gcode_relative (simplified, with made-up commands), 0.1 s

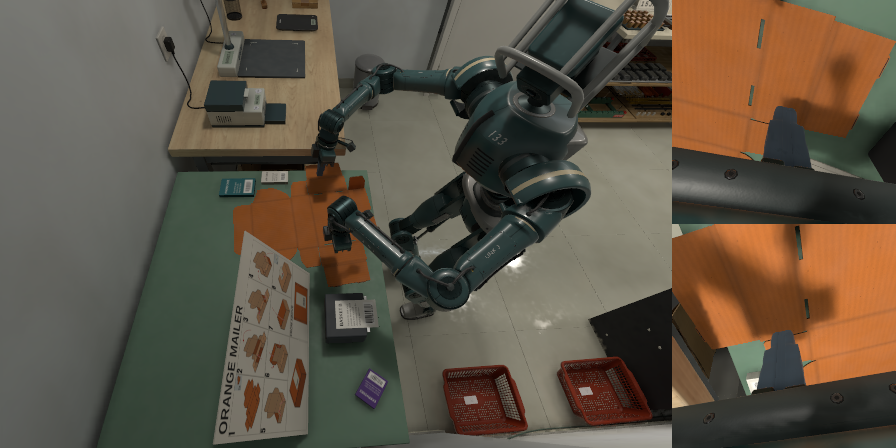R 542 -153 78, 18 10 -98, -13 99 8, 0. L 507 151 76, 0 -8 -100, -11 99 -8, 0. Base. Camera 595 600 901, -9 -54 -84, -99 9 5

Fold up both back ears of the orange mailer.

T1 G91 G1 X19.2 Y-7.7 Z-6.4 A-1.2 B-0.2 C0.0 S0.0
T2 G91 G1 X16.6 Y12.2 Z-6.4 A1.1 B0.2 C0.0 S1.4
